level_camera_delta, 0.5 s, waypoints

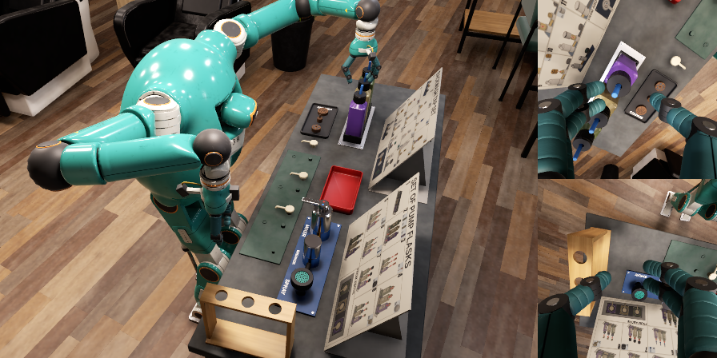R -105 774 658, 0 100 0, 5 0 100, 36, tips 0 -27 145, 12 26 147, -12 26 147. L 308 796 1344, 3 100 0, -98 3 -17, 51, tips 0 34 145, 12 -33 146, -12 -33 146. Base. Camera 1866, 0 69 73, 100 0 0

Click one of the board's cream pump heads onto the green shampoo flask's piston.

R500500500500500500499t500500500i500500500m500500500 L385596366501482501501t500500500i500500500m500499500 B500500500
